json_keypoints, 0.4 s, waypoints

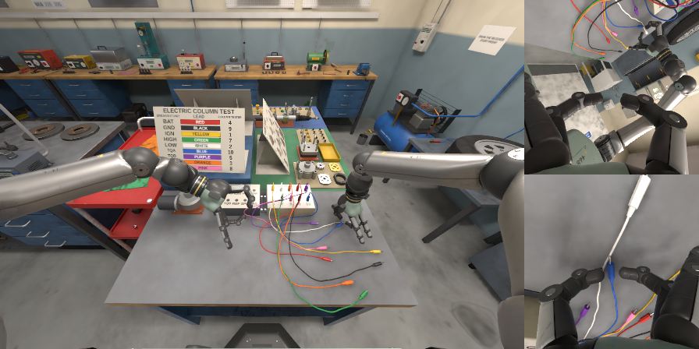R 533 -348 22, -9 -5 -99, -86 -51 10, 18, tips 0 -19 129, 23 102 130, 0 17 131, -23 103 129. L 431 39 244, -18 -83 -53, 71 -49 51, 22, tips 0 21 129, 23 -103 129, 0 -19 130, -23 -102 130. Base. Head 0 44. Camera 138 0 688, 72 0 -70, 0 -100 0
{"right": {"points": [543.6, -341.4, 141.8, 549.7, -338.2, 20.5, 517.1, -357.5, 24.3], "thumb": [0.0, -18.6, 129.0], "index": [23.0, 102.1, 129.7], "middle": [0.0, 17.2, 130.7], "ring": [-23.0, 102.6, 129.0]}, "left": {"points": [452.9, 137.6, 308.3, 446.1, 28.4, 254.9, 416.3, 48.8, 233.4], "thumb": [0.0, 20.8, 128.9], "index": [23.0, -103.0, 128.6], "middle": [0.0, -18.9, 130.1], "ring": [-23.0, -101.8, 129.5]}, "base": [0.0, 0.0, 0.000], "head": [-0.001, 0.768]}

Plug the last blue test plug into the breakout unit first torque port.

{"right": {"points": [544.2, -341.6, 118.8, 550.5, -338.3, -2.5, 517.7, -357.7, 1.3], "thumb": [0.0, -19.1, 129.3], "index": [23.0, 103.2, 129.0], "middle": [0.0, 18.0, 130.4], "ring": [-23.0, 102.3, 128.5]}, "left": {"points": [453.0, 137.7, 308.2, 446.1, 28.5, 254.8, 416.4, 48.8, 233.5], "thumb": [0.0, 21.4, 128.8], "index": [23.0, -102.9, 128.8], "middle": [0.0, -18.8, 130.2], "ring": [-23.0, -101.5, 129.8]}, "base": [-0.1, 0.1, 0.000], "head": [-0.003, 0.769]}
